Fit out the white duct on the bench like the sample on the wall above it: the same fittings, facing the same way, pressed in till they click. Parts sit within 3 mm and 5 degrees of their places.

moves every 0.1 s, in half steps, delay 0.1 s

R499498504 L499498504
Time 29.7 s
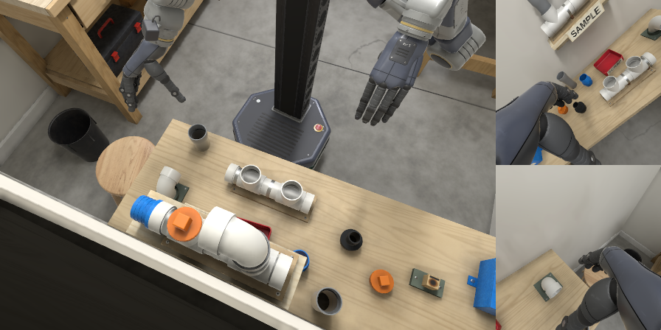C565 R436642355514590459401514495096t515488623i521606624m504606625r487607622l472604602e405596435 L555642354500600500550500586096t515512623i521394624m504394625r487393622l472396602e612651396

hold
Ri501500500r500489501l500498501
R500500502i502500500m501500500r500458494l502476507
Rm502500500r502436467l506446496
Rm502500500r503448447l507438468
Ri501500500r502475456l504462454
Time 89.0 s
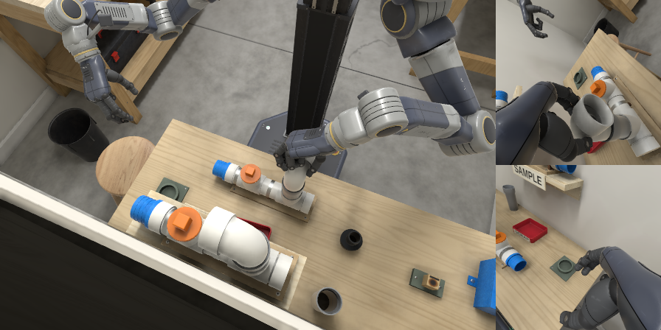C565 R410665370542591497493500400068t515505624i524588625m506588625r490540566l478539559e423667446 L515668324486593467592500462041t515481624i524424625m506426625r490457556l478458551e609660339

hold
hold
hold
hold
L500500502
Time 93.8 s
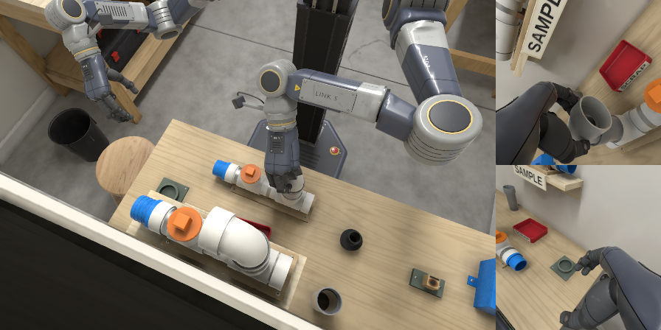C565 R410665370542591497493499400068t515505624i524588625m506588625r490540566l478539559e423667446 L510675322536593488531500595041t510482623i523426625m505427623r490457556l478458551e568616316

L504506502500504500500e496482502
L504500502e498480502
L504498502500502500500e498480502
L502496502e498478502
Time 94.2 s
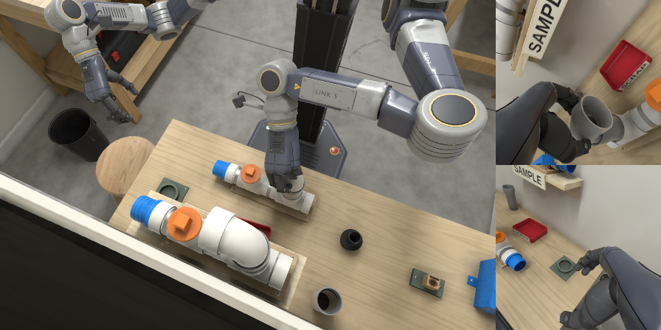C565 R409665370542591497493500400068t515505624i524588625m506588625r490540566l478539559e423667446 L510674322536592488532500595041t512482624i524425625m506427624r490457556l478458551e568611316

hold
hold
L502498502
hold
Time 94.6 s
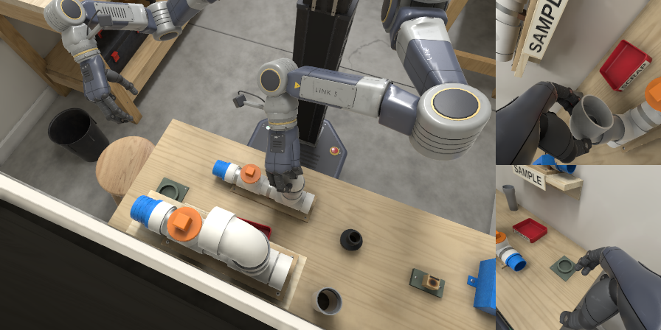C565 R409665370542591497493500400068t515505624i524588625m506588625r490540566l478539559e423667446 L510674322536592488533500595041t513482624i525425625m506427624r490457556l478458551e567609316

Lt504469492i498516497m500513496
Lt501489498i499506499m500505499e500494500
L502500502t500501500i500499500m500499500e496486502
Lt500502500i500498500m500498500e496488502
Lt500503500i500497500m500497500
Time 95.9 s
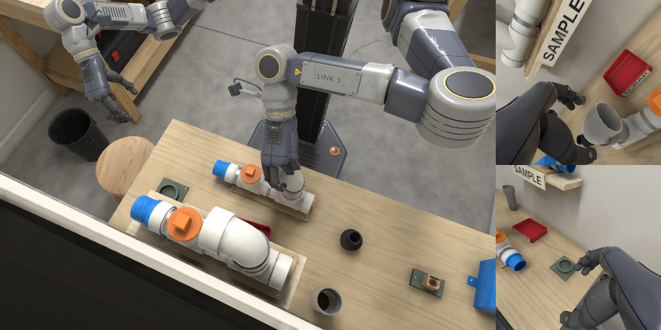C565 R409665370542591497493500400068t515505624i524588625m506588625r490540566l478539559e423667446 L508664323532594489533500594071t515496624i524410625m506411625r490459563l478460557e569601318

L593494463516502541500
L593500467516502543500r500500501l501500501
Re500500496 L593504469516498543500r500501501e682616595
L598508470514492545500l500501501e654666632
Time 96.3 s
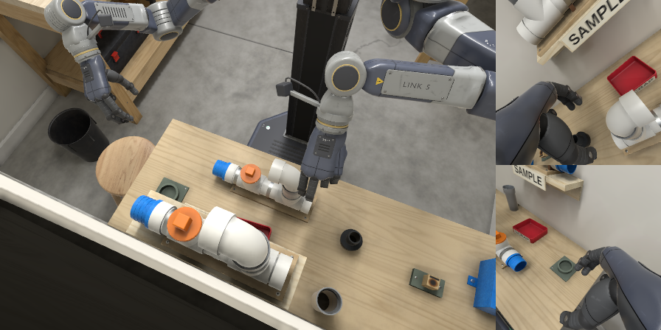C565 R410665369542591497493500400068t515505624i524588625m506588625r490540566l478539559e423667446 L525662315504600500534499594070t515496624i524411625m506411626r490459565l478460558e610610325

L604510470512488545500r500501501l500501501e622658663
L604510470510486541500e582612665
L594512473507488533500e546574640
L568508479504492522500e521544592
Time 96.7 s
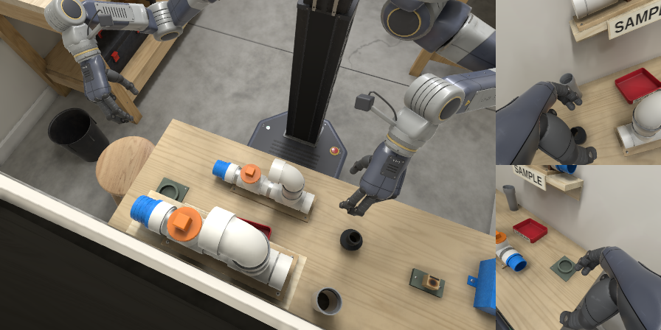C565 R410665370542591497493500400068t515505624i524588625m506588625r490540566l478539559e423667446 L545664309470595509527500596070t515496624i524411625m506411626r490460566l478461559e638641358

L543504486503496512500e507520548
L521502492
L508500499500500500500
hold
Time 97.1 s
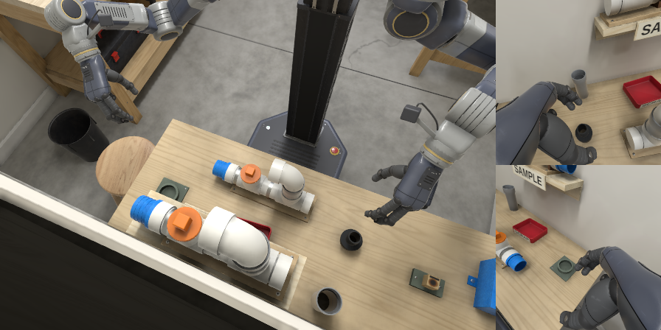C565 R410665370542591497493500400068t515505624i524588625m506588625r490540566l478539559e423667446 L556665305459591510524500597070t515496624i524411625m506411626r490460566l478461560e640648372

hold
L500500502
hold
hold
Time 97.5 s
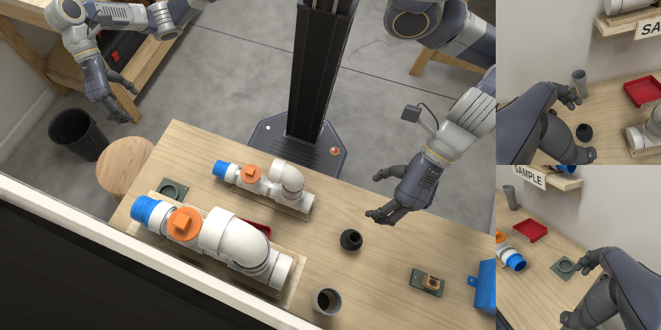C565 R410665370542591497493500400068t515505624i524588625m506588625r490540566l478539559e423667446 L556665305459591510524500597070t515496624i524411625m506411626r490460566l478461560e640648372

hold
hold
hold
hold
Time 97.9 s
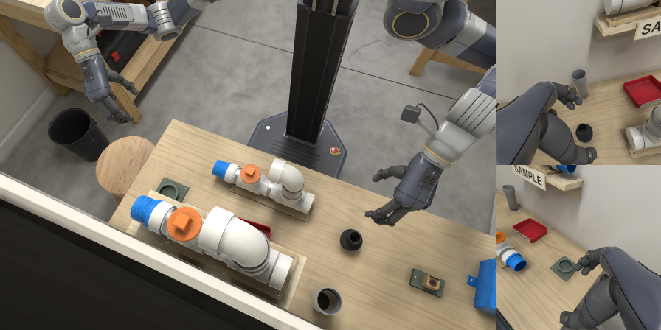C565 R410665370542591497493500400068t515505624i524588625m506588625r490540566l478539559e423667446 L556665305459591510524500597070t515496624i524411625m506411626r490460566l478461560e640648372

hold
hold
hold
hold
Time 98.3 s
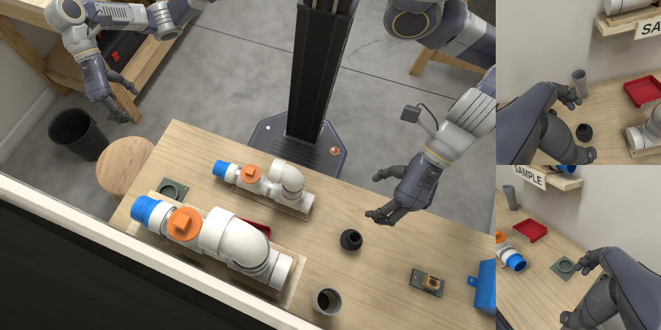C565 R410665370542591497493500400068t515505624i524588625m506588625r490540566l478539559e423667446 L556665305459591510524500597070t515496624i524411625m506411626r490460566l478461560e640648372

done
